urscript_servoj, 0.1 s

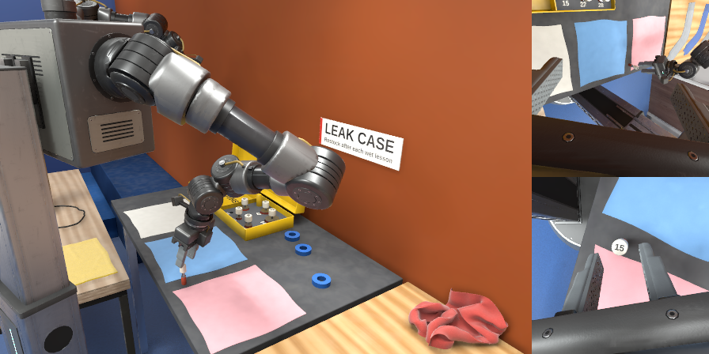R joints 45 47 -101 136 -52 -44 54, 191 -179 887, -8 34 -94, 98 21 0, 38. L joints 117 40 -117 95 -44 48 131, 536 176 1256, -16 -63 -76, -47 -63 62, 110. Torso joints 890. Base. Camera -350 -877 1427, 74 59 -34, 63 -78 1
servoj([0.7791, 0.8224, -1.7677, 2.3723, -0.9136, -0.7715, 0.9382]) # right
rq_move(168) # right
servoj([2.0459, 0.6989, -2.0394, 1.6606, -0.7656, 0.8322, 2.2922]) # left
rq_move(0) # left
set_torso([0.890])
set_base([0.000, 0.000, 0.0000])

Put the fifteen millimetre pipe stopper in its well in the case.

servoj([0.7163, 0.8089, -1.7536, 2.3100, -0.8529, -0.7928, 0.8442]) # right
rq_move(177) # right
set_base([0.000, 0.000, -0.0003])
